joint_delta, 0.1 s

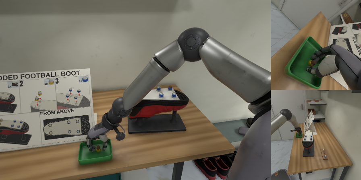R joints 122 -4 28 91 -41 -2 5, 527 90 21, 0 0 -100, 68 73 0, 24, tips 13 21 104, 19 58 105, 5 58 106, -8 35 50. Torso joints 710. Base. Camera 101 304 510, 64 -61 -47, -70 -72 0

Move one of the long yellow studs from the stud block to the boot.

R500500500500500500500502t500499500i500501500m501501500r500499505 B500500500
